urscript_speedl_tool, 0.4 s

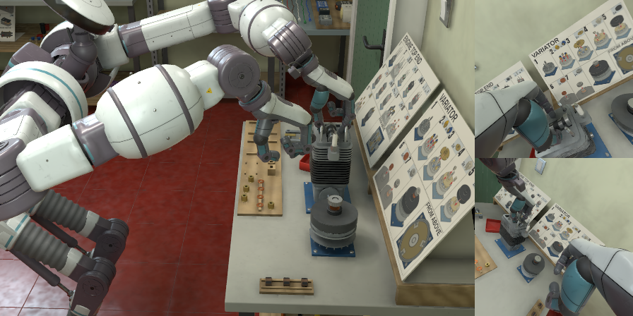R 91 610 1065, 0 100 0, 96 0 29, 8, tips 24 38 133, 26 79 135, 8 54 93. L 237 683 1360, 0 100 0, -100 0 -3, 15, tips 21 -33 153, 23 -83 155, 9 -54 88. Base. Camera 896, -1 49 87, 100 1 0

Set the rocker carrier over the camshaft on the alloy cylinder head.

speedl(in_tool([0.000, 0.000, 0.000, 0.00, 0.00, 0.00]), a=5) # right
rq_move(237) # right
set_thumb([0.000, 0.000, 0.000]) # right
set_index([0.000, 0.000, 0.000]) # right
set_middle([0.000, 0.000, 0.000]) # right
speedl(in_tool([0.000, -0.001, -0.109, 0.00, 0.00, 0.00]), a=5) # left
rq_move(222) # left
set_thumb([0.000, 0.000, 0.000]) # left
set_index([0.000, 0.000, 0.000]) # left
set_middle([0.000, 0.000, 0.008]) # left
set_base([0.000, 0.000, 0.000])
